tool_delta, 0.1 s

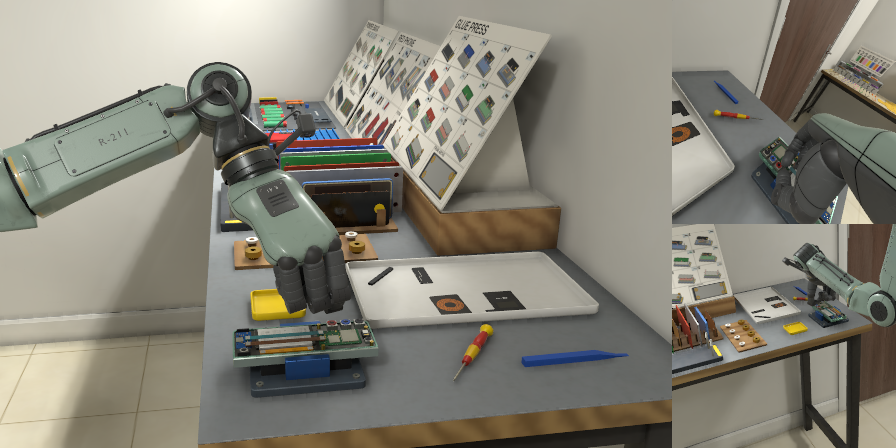R -20 367 711, 16 98 12, 50 3 -87, 0, tips 22 42 128, 25 68 130, 8 53 90, -14 48 80. Base. Camera 425, 0 35 94, 100 0 0

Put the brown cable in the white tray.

R462516499498501527500t500501500i500501500m499500500r500500499 B500500500
